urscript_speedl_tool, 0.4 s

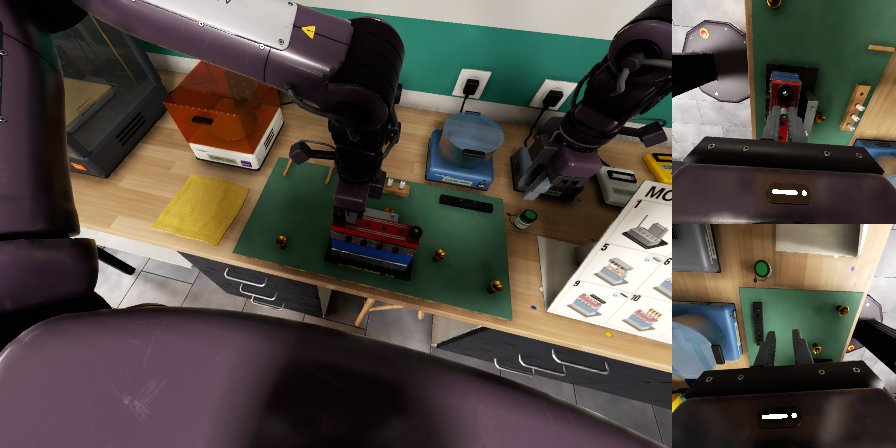R 373 414 328, 0 100 0, -12 0 -99, 24. L 31 430 280, 0 100 1, 24 -1 97, 11. Base. Camera 1359, 0 86 51, 100 0 0

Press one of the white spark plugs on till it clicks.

speedl(in_tool([0.000, 0.000, 0.000, 0.00, 0.00, 0.00]), a=5) # right
rq_move(200) # right
speedl(in_tool([-0.001, 0.000, 0.025, 0.00, 0.00, 0.00]), a=5) # left
rq_move(254) # left
set_base([0.000, 0.000, 0.000])
